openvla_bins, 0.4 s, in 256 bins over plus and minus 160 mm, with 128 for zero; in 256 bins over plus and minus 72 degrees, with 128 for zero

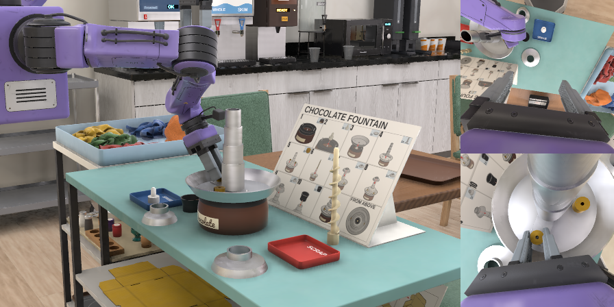R -29 52 1626, 45 90 -2, -45 21 -87, 25. L -93 -324 1718, 0 97 23, -53 -19 83, 94. Base. Camera 537, 0 -97 -23

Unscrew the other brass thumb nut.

128 128 128 128 115 125 109 128 128 128 128 128 128 255 128 128 128
